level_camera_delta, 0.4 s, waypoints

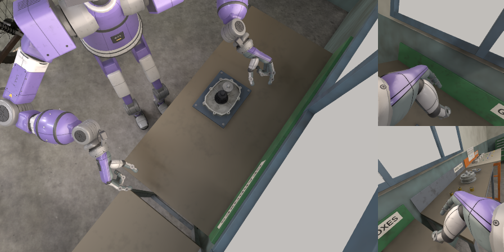R -209 920 65, 79 57 -22, -27 0 -96, 30, tips 15 16 124, 15 77 126, 7 44 74, -10 40 66. L 274 920 435, 7 57 -82, -100 0 -8, 34, tips 15 -13 124, 15 -81 126, 6 -44 74, -10 -40 66. Base. Camera 1081, -1 96 27, 100 1 0

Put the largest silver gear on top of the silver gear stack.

done
